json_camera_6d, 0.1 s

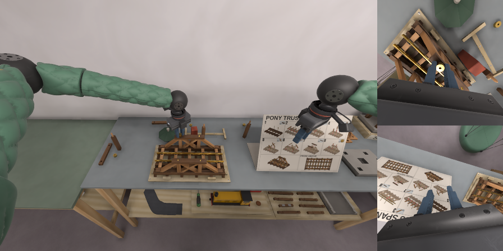R 437 48 580, 1 73 69, -89 32 -33, 34. L -47 45 779, 0 73 69, 81 -40 42, 19. Base. Head 1 43. Camera 1597, 0 -73 -69
{"right": {"position": [0.437, 0.048, 0.580], "rotation": [0.462, 0.606, -0.648, -0.887, 0.321, -0.333], "gripper": 0.034}, "left": {"position": [-0.047, 0.045, 0.779], "rotation": [-0.586, -0.555, 0.591, 0.810, -0.404, 0.424], "gripper": 0.019}, "base": [0.000, 0.000, 0.000], "head": [0.025, 0.750]}

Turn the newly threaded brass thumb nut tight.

{"right": {"position": [0.437, 0.047, 0.580], "rotation": [0.462, 0.607, -0.647, -0.887, 0.321, -0.333], "gripper": 0.034}, "left": {"position": [-0.046, 0.045, 0.779], "rotation": [-0.128, -0.680, 0.722, 0.992, -0.089, 0.092], "gripper": 0.000}, "base": [0.000, 0.000, 0.000], "head": [0.023, 0.749]}
